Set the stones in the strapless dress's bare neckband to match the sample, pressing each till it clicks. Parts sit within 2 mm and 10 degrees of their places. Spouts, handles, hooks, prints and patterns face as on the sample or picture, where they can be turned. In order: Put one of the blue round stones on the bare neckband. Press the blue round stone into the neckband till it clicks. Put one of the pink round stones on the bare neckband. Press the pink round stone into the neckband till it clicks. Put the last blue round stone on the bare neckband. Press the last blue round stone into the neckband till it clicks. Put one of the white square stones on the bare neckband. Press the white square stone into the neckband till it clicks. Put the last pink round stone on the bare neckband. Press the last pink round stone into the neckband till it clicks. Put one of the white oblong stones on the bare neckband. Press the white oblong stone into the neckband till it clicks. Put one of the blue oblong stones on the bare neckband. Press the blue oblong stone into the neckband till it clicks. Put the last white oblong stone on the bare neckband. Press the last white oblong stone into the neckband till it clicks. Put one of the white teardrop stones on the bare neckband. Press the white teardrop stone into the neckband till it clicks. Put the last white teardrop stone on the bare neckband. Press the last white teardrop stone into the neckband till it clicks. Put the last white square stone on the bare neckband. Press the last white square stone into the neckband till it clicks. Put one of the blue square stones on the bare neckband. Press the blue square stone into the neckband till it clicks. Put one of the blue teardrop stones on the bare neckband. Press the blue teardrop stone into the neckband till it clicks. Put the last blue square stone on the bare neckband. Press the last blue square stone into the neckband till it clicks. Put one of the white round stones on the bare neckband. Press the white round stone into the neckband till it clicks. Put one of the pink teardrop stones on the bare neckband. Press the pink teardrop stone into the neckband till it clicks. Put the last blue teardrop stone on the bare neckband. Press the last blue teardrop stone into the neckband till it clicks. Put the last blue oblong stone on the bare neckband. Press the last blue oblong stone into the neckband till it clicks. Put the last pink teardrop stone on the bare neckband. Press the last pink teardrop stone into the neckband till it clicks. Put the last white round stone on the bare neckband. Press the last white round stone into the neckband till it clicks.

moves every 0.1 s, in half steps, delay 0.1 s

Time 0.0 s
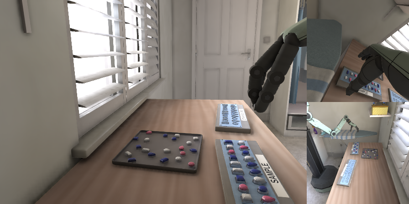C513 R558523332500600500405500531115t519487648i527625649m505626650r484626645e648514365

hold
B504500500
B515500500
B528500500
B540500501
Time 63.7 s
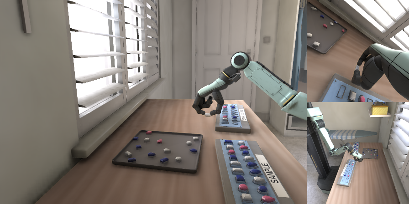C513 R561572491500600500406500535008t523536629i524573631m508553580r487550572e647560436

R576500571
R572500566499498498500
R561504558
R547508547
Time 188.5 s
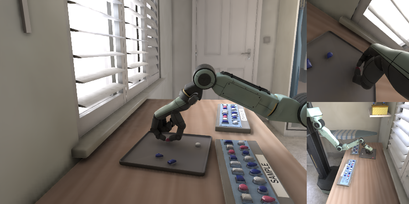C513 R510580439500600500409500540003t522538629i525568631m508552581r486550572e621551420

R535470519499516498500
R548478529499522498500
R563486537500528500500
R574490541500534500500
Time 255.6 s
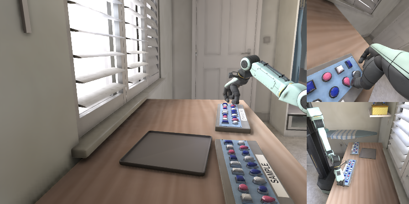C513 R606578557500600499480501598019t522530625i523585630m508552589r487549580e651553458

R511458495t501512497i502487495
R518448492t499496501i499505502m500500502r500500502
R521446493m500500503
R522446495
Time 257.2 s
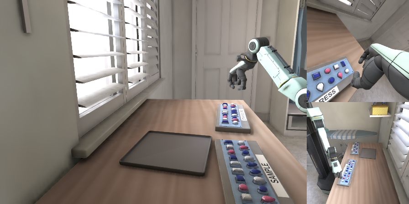C513 R608557546500600500471500596020t522529629i523584630m508552589r487549580e651553457

R450506417500474500500
R446506410498474501500
R446508410497474499500
R446508410497472499500
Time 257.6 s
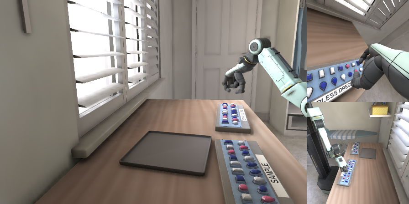C513 R598558530500600501456499590020t522529629i523584630m508552589r487549580e650556450

R445506411498472501500
R445506411498472501500
R446508410498472501500
R446506410498474501500
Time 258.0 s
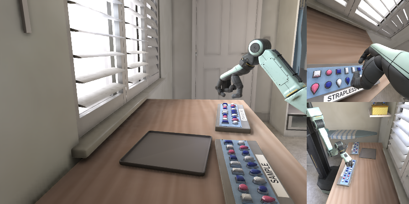C513 R585560508500600501435500576020t522529629i523584630m508552589r487549580e650560439

R445506411498474501500
R445506411498472501500
R447508412498472501500
R448506414498474501500
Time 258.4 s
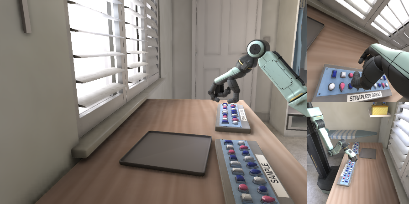C513 R574561490501600501423500564020t522529629i523584630m508552589r487549580e649561433

R450504417498476501500
R458504431498478501500
R467504447498482501500
R477504464498488501500
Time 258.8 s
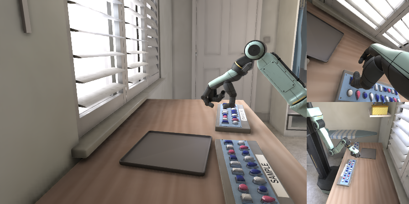C513 R564562473501600501413500549020t522529629i523584630m508552589r487549580e648561429

R486502478498494501500
R492500488
hold
hold
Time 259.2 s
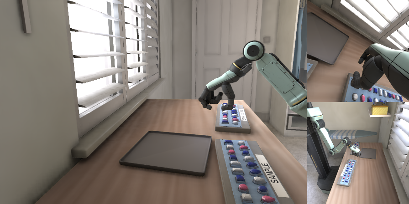C513 R562563469500600500411500545020t522529629i523584630m508552589r487549580e647561427

R501500502
hold
hold
hold
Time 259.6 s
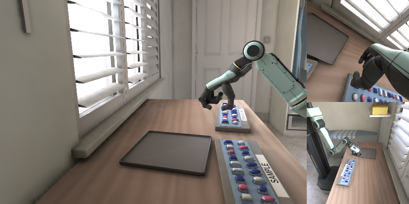C513 R562563469500600500411500546020t522529629i523584630m508552589r487549580e647561427

hold
hold
hold
hold
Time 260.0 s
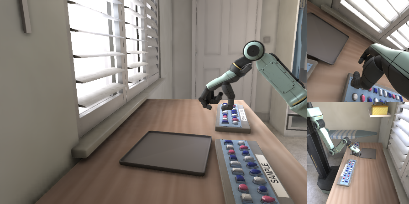C513 R562563469500600500411500546020t522529629i523584630m508552589r487549580e647561427

hold
hold
hold
hold
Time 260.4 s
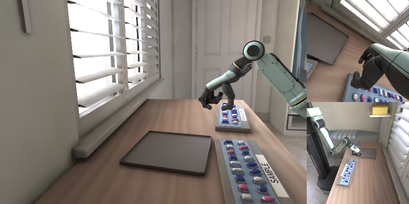C513 R562563469500600500411500546020t522529629i523584630m508552589r487549580e647561427

done
